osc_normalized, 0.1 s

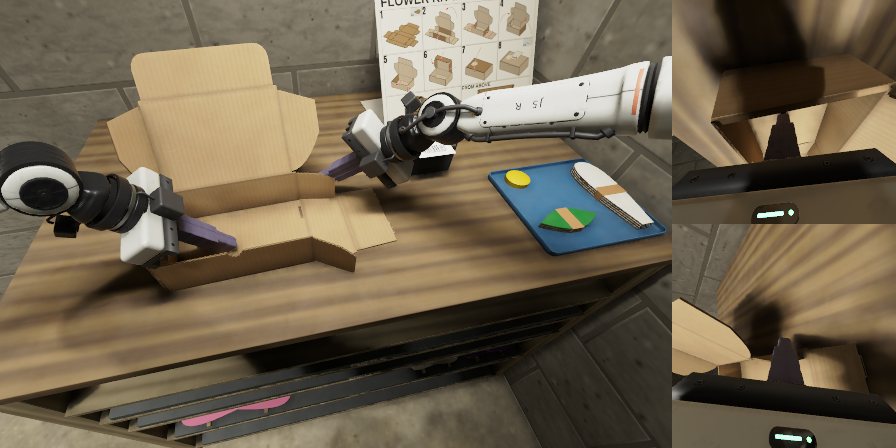R 609 -6 860, 33 67 -67, -18 -65 -74, 0. L 470 168 839, 28 -46 -84, 95 28 16, 0. Base. Head -3 50. Camera 144 -5 1267, 64 -3 -76, -5 -100 0

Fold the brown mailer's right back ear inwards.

[-0.108, 0.045, -0.004, 0.054, 0.042, 0.028, 1.00, 0.000, 0.000, 0.000, 0.000, 0.000, 0.000, 1.00, 0.000, 0.000, 0.000, 0.000, 0.000]
